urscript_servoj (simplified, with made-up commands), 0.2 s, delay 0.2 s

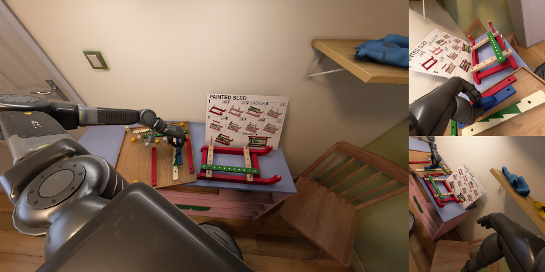R joints 73 59 -30 78 95 -103 -36, 471 -399 410, 0 0 -100, 57 82 0, 96, tips 15 -12 123, 21 106 124, 4 106 125, -13 107 122, -28 104 102. L joints 90 92 -121 109 109 -30 -47, 335 400 93, 0 0 -100, -72 69 0, 8, tips 15 -34 124, 24 -58 125, 6 -57 125, -10 -41 57, -22 -41 52. Torso joints 369. Base. Head 34 49. Camera 58 44 658, 54 37 -75, 57 -82 0
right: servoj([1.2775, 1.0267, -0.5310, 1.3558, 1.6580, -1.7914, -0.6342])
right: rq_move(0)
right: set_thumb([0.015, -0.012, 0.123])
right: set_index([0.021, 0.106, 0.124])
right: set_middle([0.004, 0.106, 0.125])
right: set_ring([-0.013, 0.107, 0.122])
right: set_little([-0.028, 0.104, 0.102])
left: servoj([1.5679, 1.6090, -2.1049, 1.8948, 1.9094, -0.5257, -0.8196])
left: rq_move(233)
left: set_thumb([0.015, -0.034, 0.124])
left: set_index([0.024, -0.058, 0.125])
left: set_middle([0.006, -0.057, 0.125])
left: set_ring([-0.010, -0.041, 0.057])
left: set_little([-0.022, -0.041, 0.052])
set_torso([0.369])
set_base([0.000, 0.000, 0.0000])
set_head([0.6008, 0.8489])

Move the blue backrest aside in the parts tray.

left: servoj([1.5964, 1.8533, -2.0606, 1.8649, 2.0639, -0.7271, -1.1325])
left: rq_move(255)
left: set_thumb([0.016, -0.046, 0.121])
left: set_index([0.023, -0.053, 0.124])
left: set_middle([0.006, -0.052, 0.123])
left: set_ring([-0.010, -0.043, 0.056])
left: set_little([-0.022, -0.042, 0.051])
set_base([0.000, 0.000, -0.0002])
set_head([0.5986, 0.8487])
